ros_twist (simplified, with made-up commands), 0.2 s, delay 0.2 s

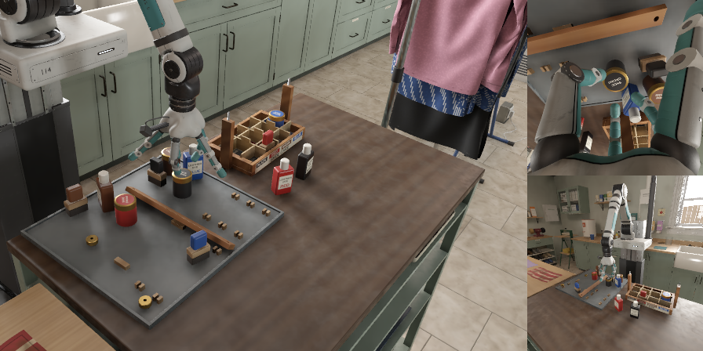R 509 53 986, 0 0 -100, -42 91 0, 55, tips 0 -36 147, 111 -36 131, 21 29 146, -21 29 146, -108 -35 133. Base. Camera 1215 -725 1683, -43 70 -57, 82 57 9

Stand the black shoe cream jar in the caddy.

twist: {linear: {x: 0.003, y: 0.000, z: -0.012}, angular: {x: 0.00, y: 0.00, z: 0.00}}
gripper: {position: 0.055}
thumb: {thumb_x: 0.000, thumb_y: 0.000, thumb_z: 0.000}
index: {index_x: 0.000, index_y: 0.000, index_z: 0.000}
middle: {middle_x: 0.000, middle_y: 0.000, middle_z: 0.000}
ring: {ring_x: 0.000, ring_y: 0.000, ring_z: 0.000}
little: {little_x: 0.000, little_y: 0.000, little_z: 0.000}
cmd_vel: {linear: {x: 0.000, y: 0.000}, angular: {z: 0.00}}
